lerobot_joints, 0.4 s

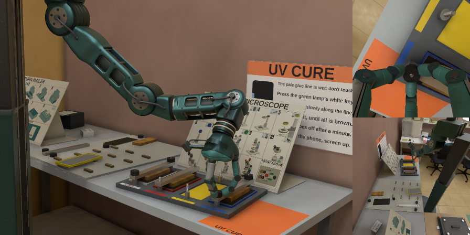R joints 25 43 56 -40 -108 -82, 502 -275 61, 0 0 -100, 68 73 -1, 21, tips 0 -19 152, 17 10 152, -14 8 151. Torso joints 682. Base. Camera 237 -1385 467, 13 98 -18, 99 -13 2
{"j1.pos": 25.2, "j2.pos": 42.6, "j3.pos": 55.8, "j4.pos": -40.3, "j5.pos": -108.0, "j6.pos": -81.6, "grip.pos": 14, "thumb_x.pos": 0.0, "thumb_y.pos": -19.5, "thumb_z.pos": 152.1, "index_x.pos": 17.4, "index_y.pos": 10.1, "index_z.pos": 151.6, "middle_x.pos": -14.5, "middle_y.pos": 8.4, "middle_z.pos": 151.2, "t1.pos": 681.9, "forward.pos": 0.0, "left.pos": 0.0, "turn_left.pos": 0.0}

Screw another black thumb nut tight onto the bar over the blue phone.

{"j1.pos": 25.3, "j2.pos": 42.4, "j3.pos": 56.2, "j4.pos": -40.3, "j5.pos": -108.2, "j6.pos": -81.8, "grip.pos": 15, "thumb_x.pos": 0.0, "thumb_y.pos": -20.5, "thumb_z.pos": 152.1, "index_x.pos": 18.9, "index_y.pos": 10.3, "index_z.pos": 151.8, "middle_x.pos": -15.5, "middle_y.pos": 8.4, "middle_z.pos": 151.2, "t1.pos": 681.9, "forward.pos": 0.0, "left.pos": 0.0, "turn_left.pos": 0.0}
